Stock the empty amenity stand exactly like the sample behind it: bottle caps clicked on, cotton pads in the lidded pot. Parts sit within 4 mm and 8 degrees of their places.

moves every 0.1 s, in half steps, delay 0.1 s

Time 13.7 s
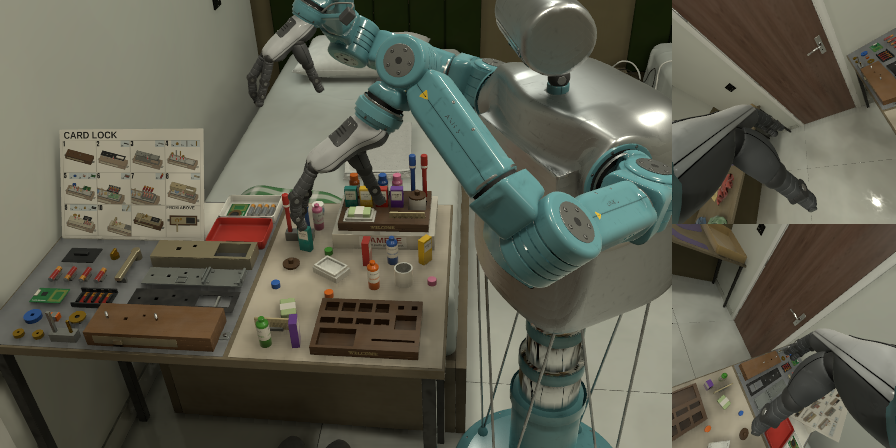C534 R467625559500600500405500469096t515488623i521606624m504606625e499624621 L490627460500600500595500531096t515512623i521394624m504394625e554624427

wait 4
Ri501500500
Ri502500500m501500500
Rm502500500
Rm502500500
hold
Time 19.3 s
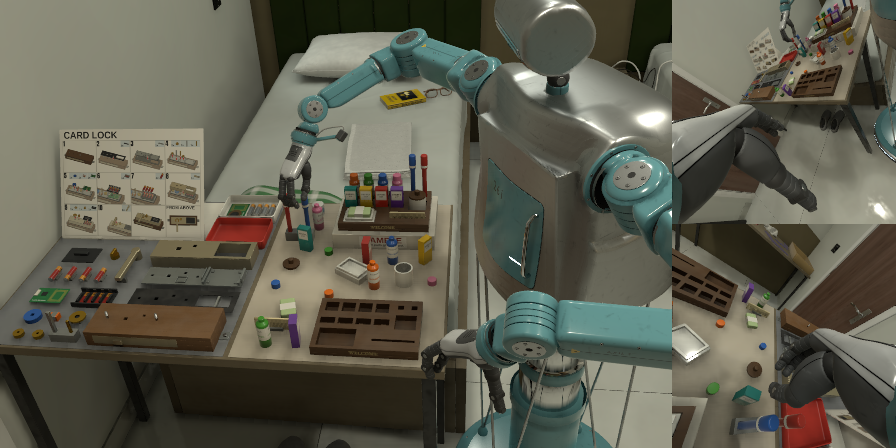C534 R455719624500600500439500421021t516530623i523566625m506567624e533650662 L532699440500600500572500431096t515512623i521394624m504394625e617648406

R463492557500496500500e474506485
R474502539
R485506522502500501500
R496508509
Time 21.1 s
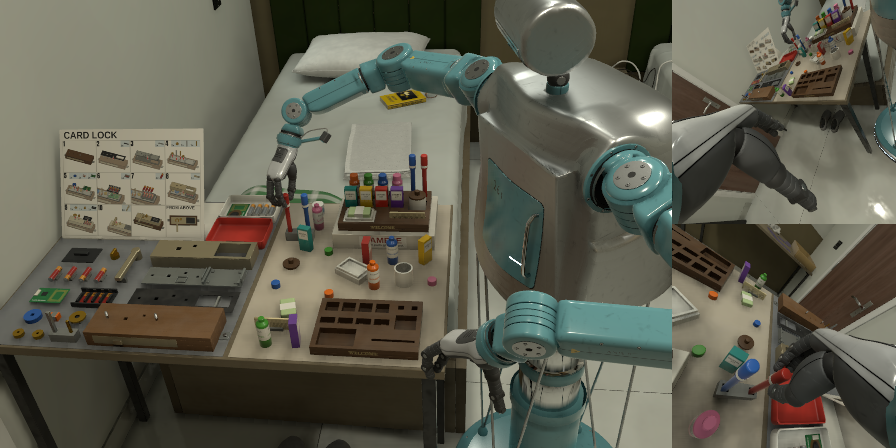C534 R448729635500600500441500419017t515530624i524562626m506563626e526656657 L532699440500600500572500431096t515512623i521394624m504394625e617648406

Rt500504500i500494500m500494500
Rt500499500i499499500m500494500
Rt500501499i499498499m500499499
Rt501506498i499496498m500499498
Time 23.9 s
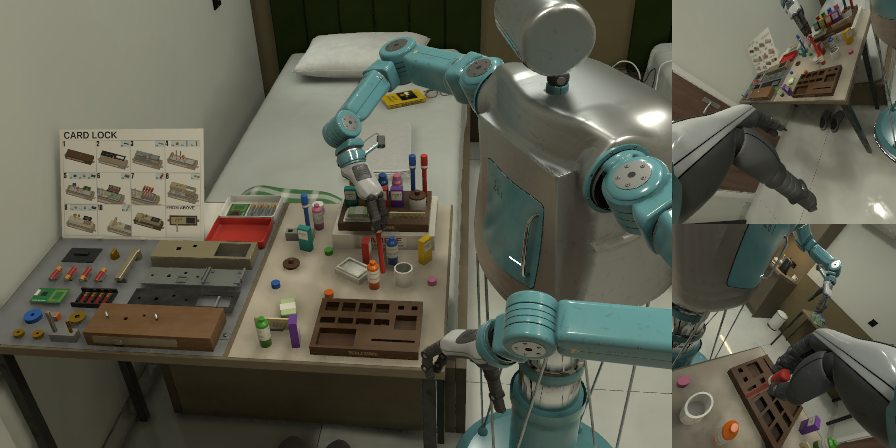C534 R508711566511598484531481407011t515532624i525557626m506558625e524655656 L532699440500600500572500431096t515512623i521394624m504394625e617648406

R550540444498488499500
R537538456498494499500
R522532473
R511524487498498499500
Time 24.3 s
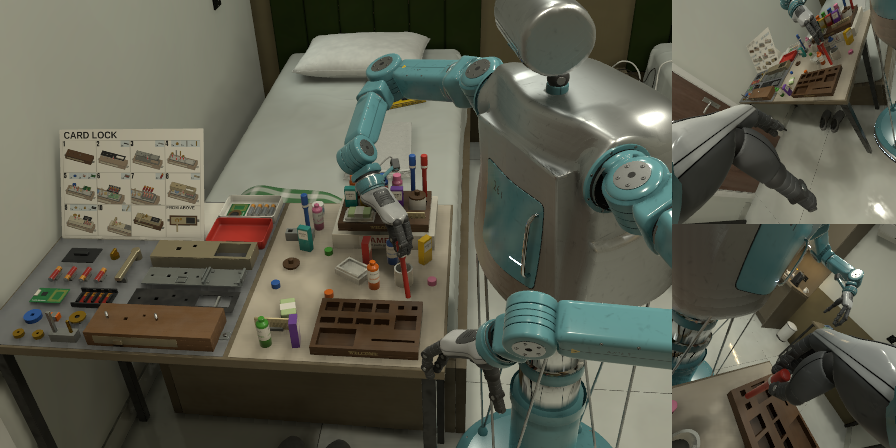C534 R517719555513598483539480410011t515532624i525557626m506558625e518661650 L532699440500600500572500431096t515512623i521394624m504394625e617648406

R504514497
hold
hold
hold
R497504501501500498500
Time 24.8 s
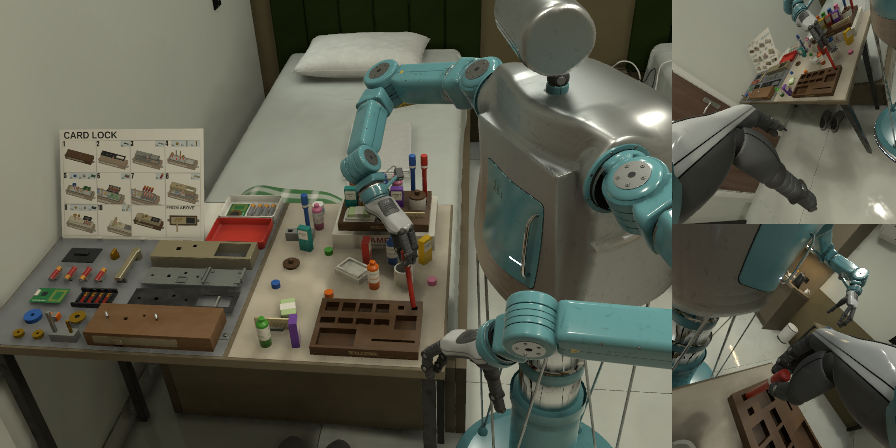C534 R518722554513598483539479410011t515532624i525557626m506558625e518662649 L532699440500600500572500431096t515512623i521394624m504394625e617648406

R496506500501500494500
R498508499
R500508500
R499504502
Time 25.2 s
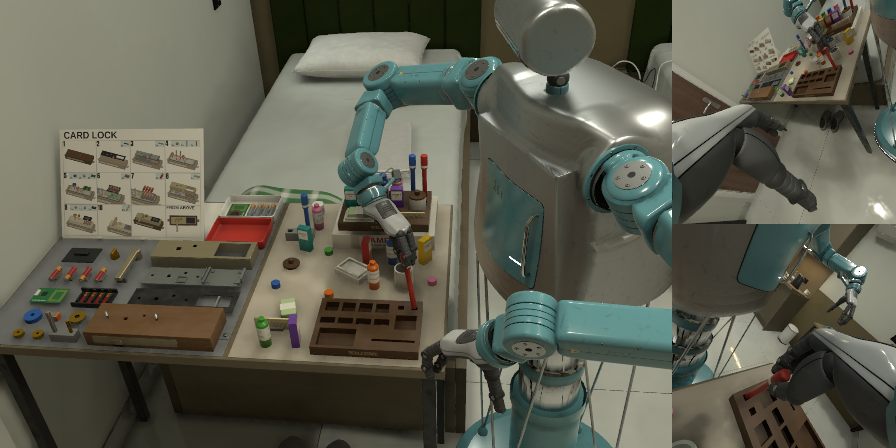C534 R518723554516597483539478410011t515532624i525557626m506558625e517663649 L532699440500600500572500431096t515512623i521394624m504394625e617648406

R498502504
R496500504
R496502503
R501502498504500502500
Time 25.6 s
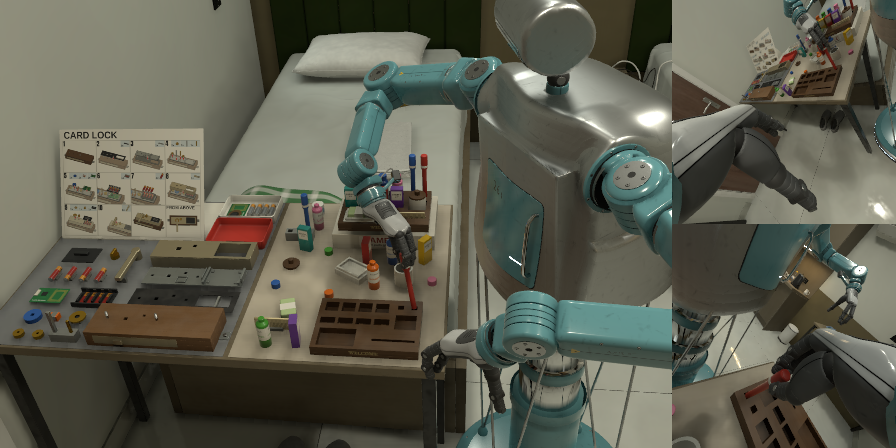C534 R517724555516597484539479410011t515532624i525557626m506558625e517663649 L532699440500600500572500431096t515512623i521394624m504394625e617648406

R506504492509498504500
R512506484513498509500
R517510475518500513500
R518510473520500514500
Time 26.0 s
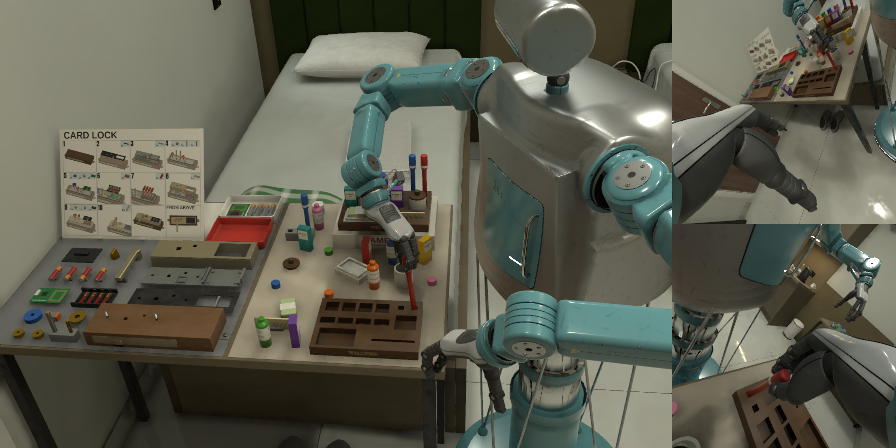C534 R519725552510599493540489409011t515532624i525557626m506558625e514664645 L532699440500600500572500431096t515512623i521394624m504394625e617648406

R517510475518500513500
R512506486511502510500
Ri499495499
hold
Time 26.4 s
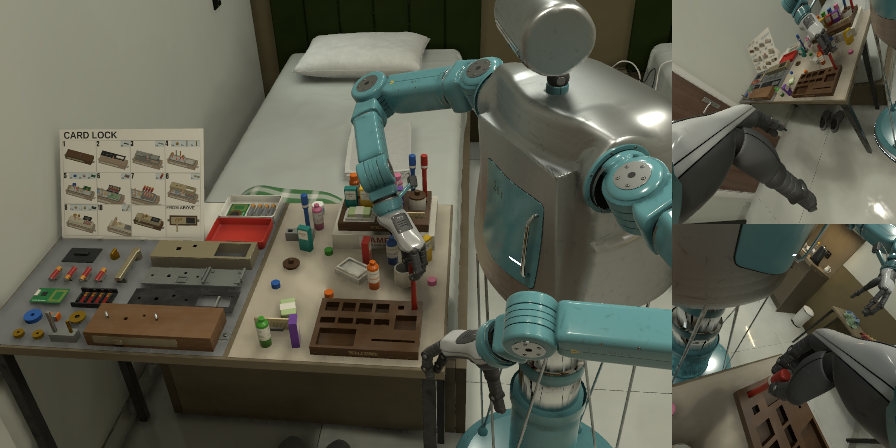C534 R521727549503600501540500408011t515532624i525557626m506558625e510666640 L532699440500600500572500431096t515512623i521394624m504394625e617648406

hold
R498500499500498500500t500505499i499497499m500499500
Rt500502500i500499500
Rt500499500i500501500m500501500
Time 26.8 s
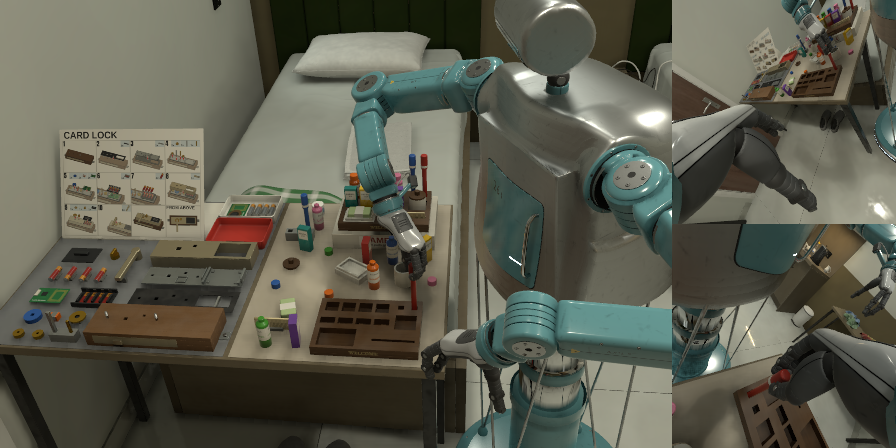C534 R521727549503600501541500409011t515531625i525557626m507558626e510666640 L532699440500600500572500431096t515512623i521394624m504394625e617648406

R500500500i500502500m500501500
Rt500498500i500502500m500502500
Rt500498500i500503500m500503500
R500498500t501495500i500507500m500506500
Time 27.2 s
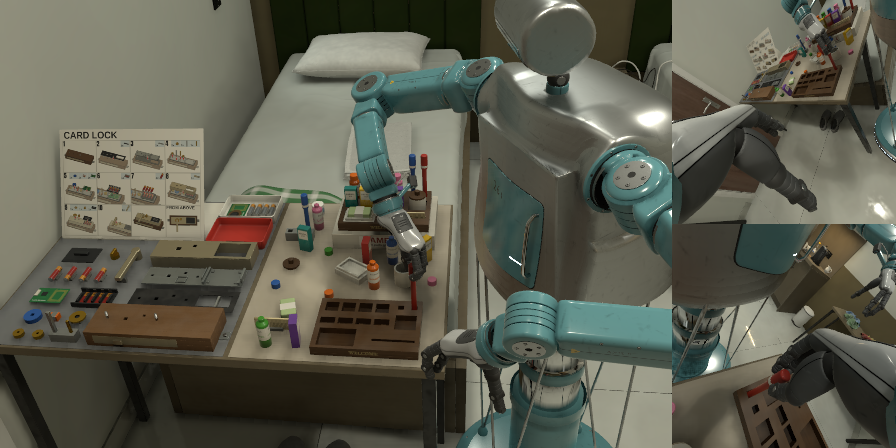C534 R521727549503600501541500409016t514529625i525560627m507560626e510666640 L532699440500600500572500431096t515512623i521394624m504394625e617648406

R500496500t501500500i499504499m500502500
R500490500t500497500i499506499m500505500
R500480500t500500499i499502499m500502500
R501462503t500494500i500507500m500507500e496474504
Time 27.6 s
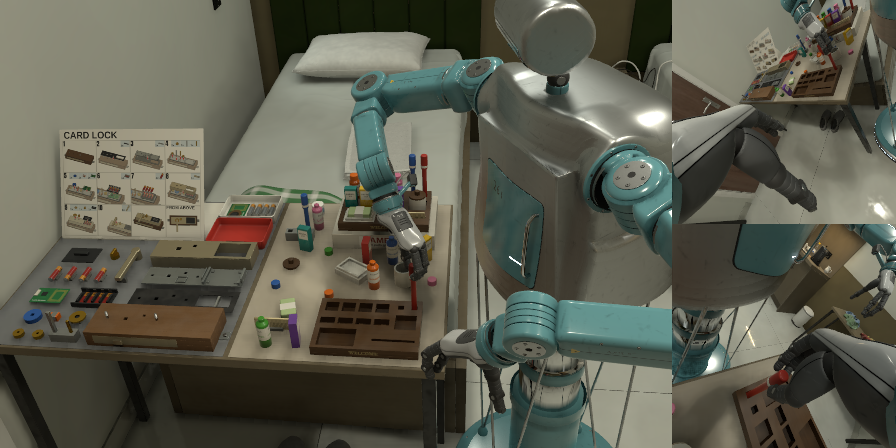C534 R521724549503600501541500409024t515527624i524566625m507566626e509665640 L532699440500600500572500431096t515512623i521394624m504394625e617648406

R502450505t500489500i500511500m500511500e498470508
R498452517t500485500i500515500m500515500
R496466536t500489500
R492488561
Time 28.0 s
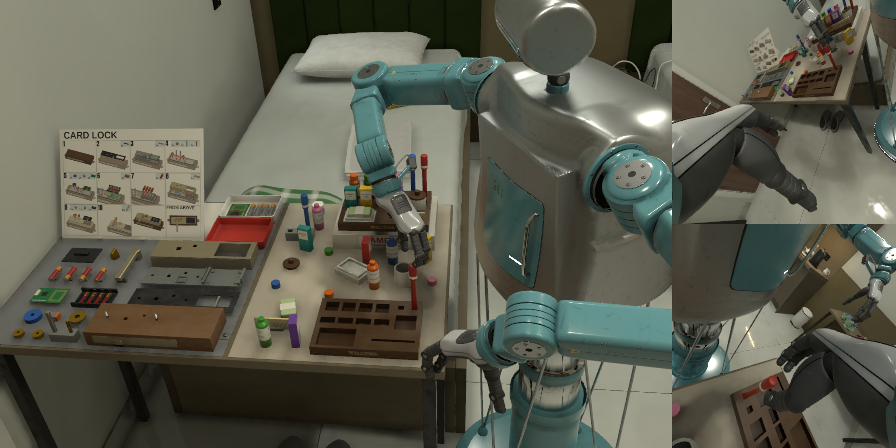C534 R521715553503600501541500409051t515514624i524580626m507580626e512659644 L532699440500600500572500431096t515512623i521394624m504394625e617647406

R490512578499500502500
R491538585
R492556583499500502500
R492572574501500503500
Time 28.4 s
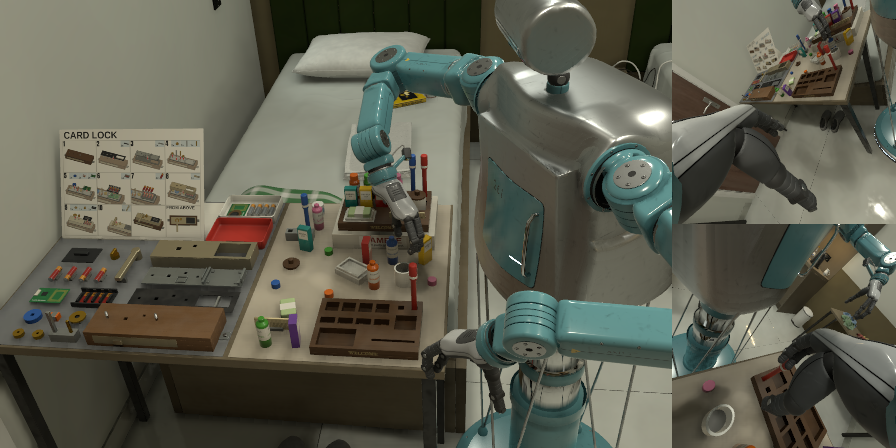C534 R519722570502600500540499409055t515512624i524582625m507582626e525655657 L532699440500600500572501431096t515512623i521394624m504394625e617647406

R493582559501500503500
R496580540
R497570523499500502500
R499550511
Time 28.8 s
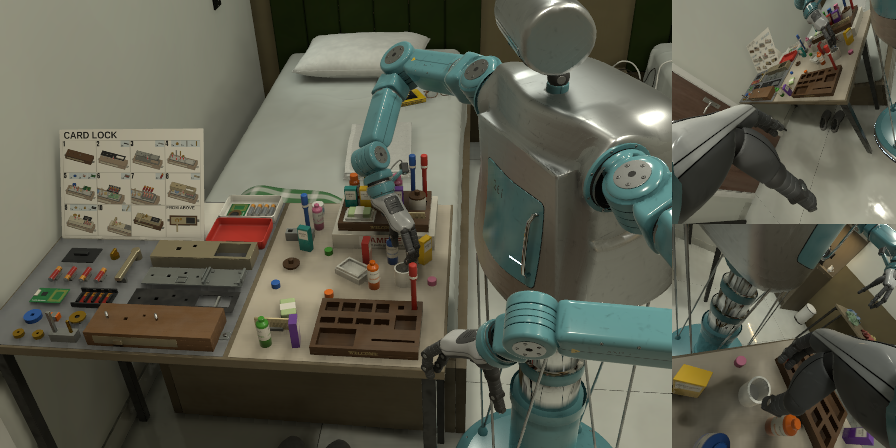C534 R518738580501600500540499409055t515512624i524582625m507582626e529657659 L532699440500600500572500431096t515512623i521394624m504394625e617647406

R500530504
R500514500
hold
R500500500
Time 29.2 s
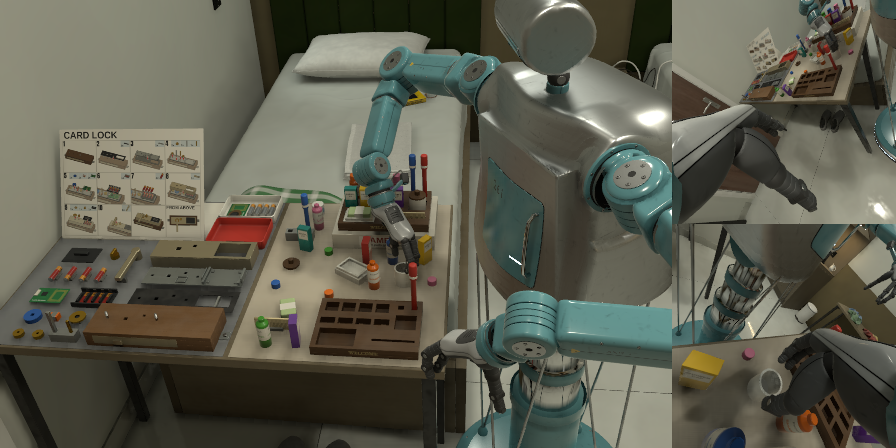C534 R518742580500600500540500409055t515512624i524582625m507582626e528659658 L532699440500600500572500431096t515512623i521394624m504394625e617647406

hold
R500500500
R500506500
R500514500
R500524500
R500528500t500505500i500497500m500497500
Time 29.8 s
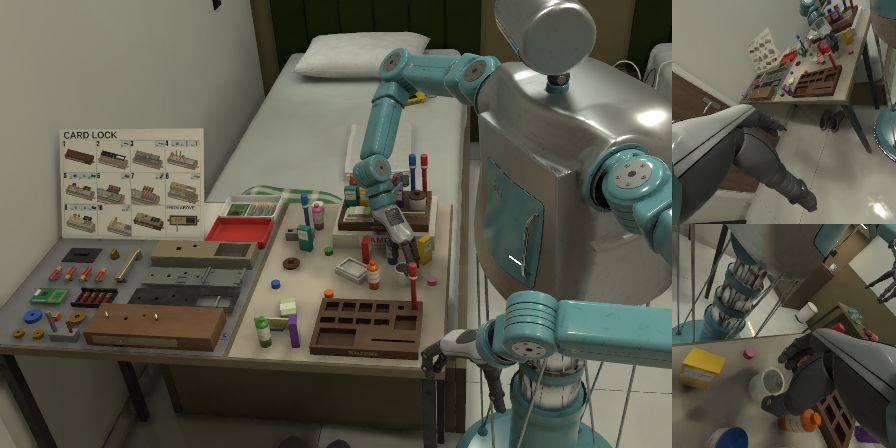C534 R518745580500600500540500409055t515512624i524582625m507582626e527660657 L532699440500600500572500431096t515512623i521394624m504394625e617647406

R500526500t500507500i500495500m500495500
R500518500i500495500m500495500
R500510500t500505500i500495500m500494500
Rt500504500i500495500m500494500
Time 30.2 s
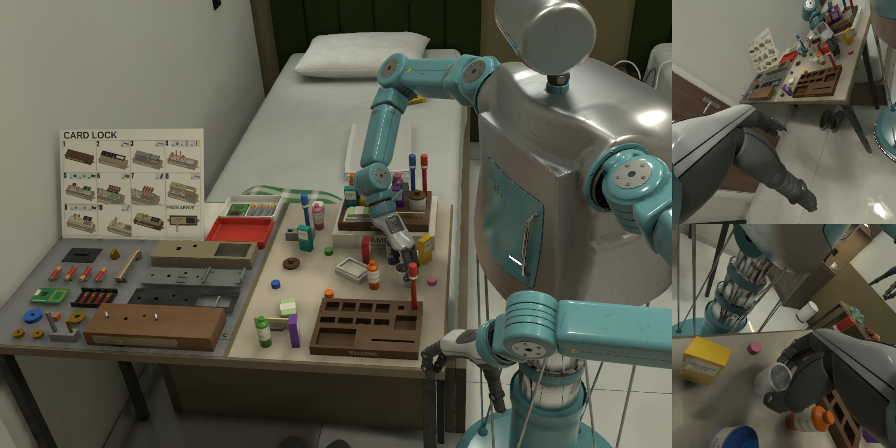C534 R518749580500600500540500409043t515518625i524576625m507576626e527662656 L532699440500600500572500431096t515512623i521394624m504394625e617647406

Rt500504500i500495500m500494500
Rt500499500i500495500m500500499
Rt500503499i500499500m500498499
Rt501508499i499498500m500497499
